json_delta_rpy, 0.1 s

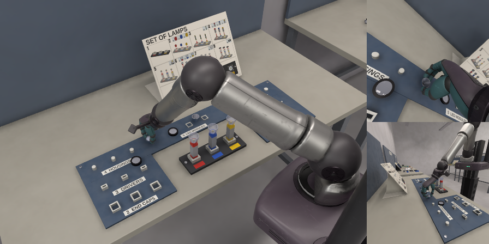R 662 116 29, 0 0 -100, 98 -18 0, 24, tips 15 27 124, 24 65 125, 6 66 125, -10 40 61, -21 39 55. Camera -89 574 962, 55 -46 -70, -67 -75 -3

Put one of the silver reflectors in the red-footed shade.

{"arm": {"position": {"x": -6.3, "y": -2.2, "z": 16.8}, "grip": 0.09}}
